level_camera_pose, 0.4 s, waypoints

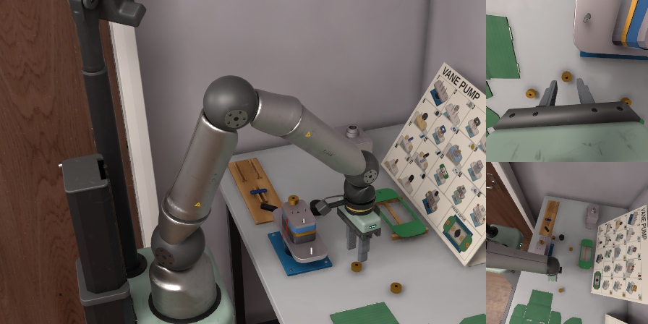R 209 1075 1288, 0 100 0, -40 0 92, 38. Base. Camera 1993, -3 54 84, 100 5 0
R552769572500600500460500592038 B500500500

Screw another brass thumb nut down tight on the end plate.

R553780572500600500460500591038
